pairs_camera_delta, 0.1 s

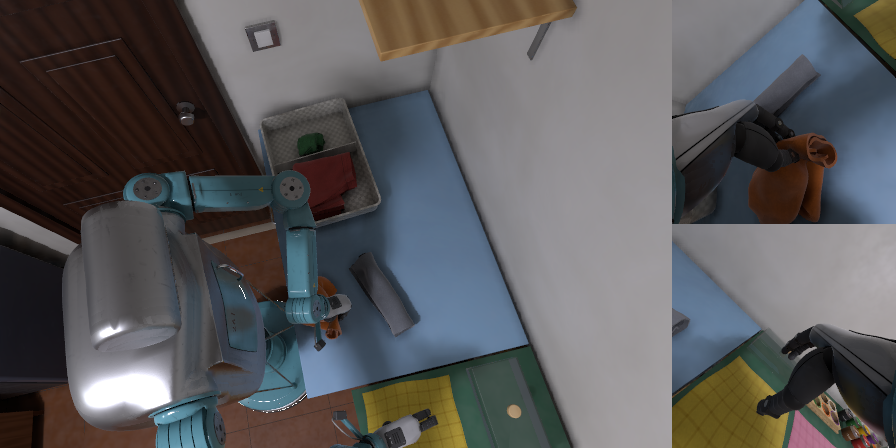R 171 462 942, 33 26 91, 89 -41 -21, 80, tips 15 -1 124, 21 94 126, 4 94 125. L -6 261 1146, -13 48 87, -84 41 -36, 5, tips 17 -34 125, 28 -52 126, 4 -57 123. Base. Camera 2044, -7 -37 -93

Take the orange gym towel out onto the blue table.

R: position x=+0 y=+0 z=+0 thumb thumb_x=+0 thumb_y=+0 thumb_z=+0 index index_x=+0 index_y=+0 index_z=+0 middle middle_x=+0 middle_y=+0 middle_z=+0 | L: position x=+13 y=+13 z=+8 rotation rx=-0.1 ry=+0.2 rz=+0.1 grip=-5 thumb thumb_x=+1 thumb_y=-28 thumb_z=-12 index index_x=-9 index_y=+15 index_z=-8 middle middle_x=+0 middle_y=+5 middle_z=-2 | base forward=+0 left=+0 turn_left=+0.0
